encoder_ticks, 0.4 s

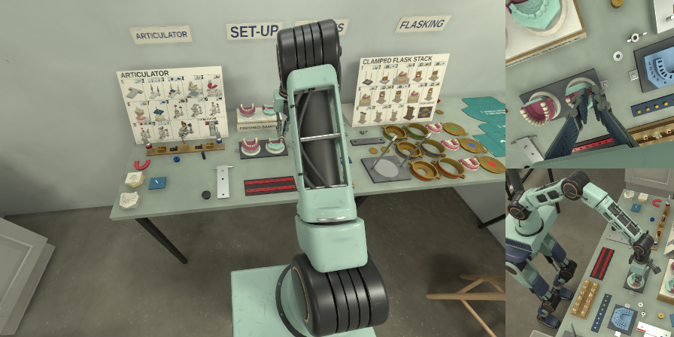R joints -2 51 -15 73 14 57 -10, 637 -69 82, 1 0 -100, -8 -100 0, 10. Torso joints 395. Base. Camera -6 127 675, 61 -7 -79, -11 -99 0
2022,2627,1877,2883,2207,2699,1932,10,395,0,0,2048

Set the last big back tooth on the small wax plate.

2024,2639,1881,2885,2209,2684,1931,9,395,0,0,2048
